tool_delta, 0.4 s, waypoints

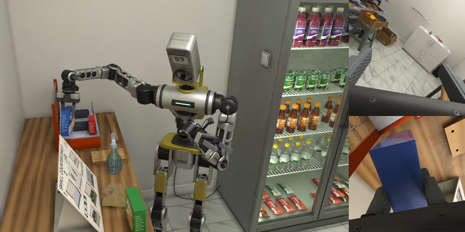R -534 756 1628, -6 98 -18, 100 6 3, 41. L 238 716 1248, 65 6 -76, -68 -39 -61, 104. Base. Camera 1849, 2 41 91, 100 -4 0

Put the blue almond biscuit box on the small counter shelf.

R655471446492503496495 L500500500 B500500500
